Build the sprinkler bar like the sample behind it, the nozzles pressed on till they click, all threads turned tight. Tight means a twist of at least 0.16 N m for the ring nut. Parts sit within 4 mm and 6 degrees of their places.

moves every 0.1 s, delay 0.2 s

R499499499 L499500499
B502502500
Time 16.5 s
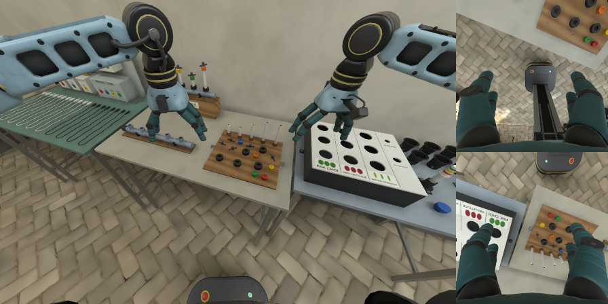C547 R564571335500600500400500498112t519434631i519566631m481566631r481434631e610528274 L467568331500600500600500502112t519566631i519434631m481434631r481566631e407526285 E499547

B506506502
B511511504
B517517505
B523523507
R498500500 B528529509
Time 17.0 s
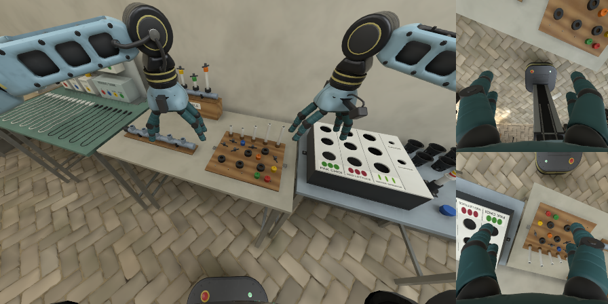C547 R564571335500600500400500498112t519434631i519566631m481566631r481434631e610528274 L467568331499600500600501502112t519566631i519434631m481434631r481566631e407526285 E499547

B533534510
L499499498 B537538511
B540541513
B543544514
B546547514
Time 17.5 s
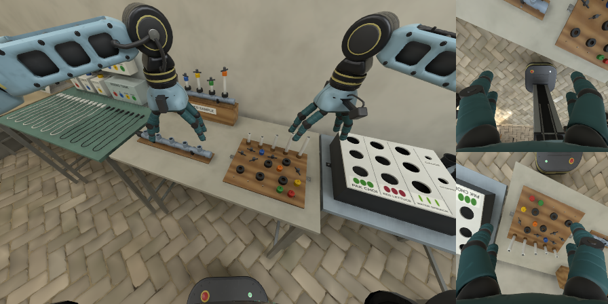C547 R564571335500600500400500498112t519434631i519566631m481566631r481434631e612528272 L467568331500600500600500502112t519566631i519434631m481434631r481566631e409526284 E499547

R498499499 B547549515
B548550515
B549551515
B550551515
B548550515
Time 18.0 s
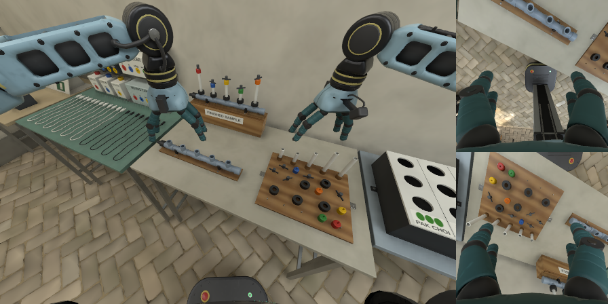C547 R564571335500600500400500498112t519434631i519566631m481566631r481434631e613528271 L467568331500600500600500502112t519566631i519434631m481434631r481566631e410526283 E499547

B547548515
B544546514
L500499498 B542543513
B538539512
B535535511
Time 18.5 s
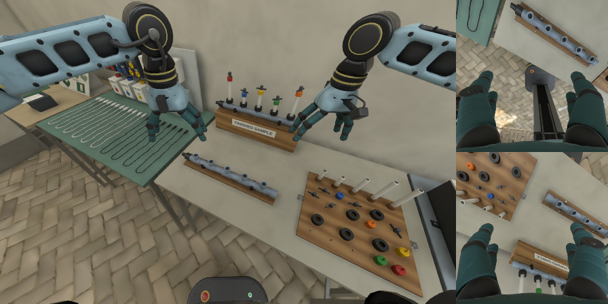C547 R564571334500600500400500498112t519434631i519566631m481566631r481434631e610528274 L468568330500600500600500502112t519566631i519434631m481434631r481566631e407525285 E499547

B530531509
B525526508
B520520506
B515514505
B509509503
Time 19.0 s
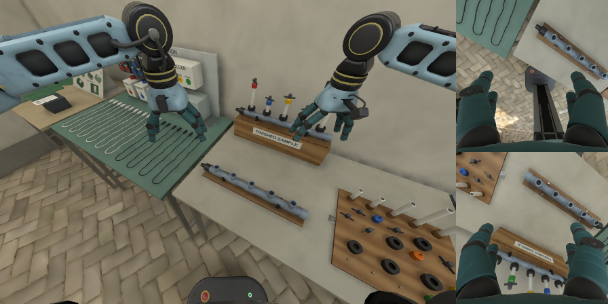C547 R564571334500600500400500498112t519434631i519566631m481566631r481434631e611528273 L468569330500600500600500502112t519566631i519434631m481434631r481566631e408525284 E499547

hold
hold
B500500500
E490500
E465500
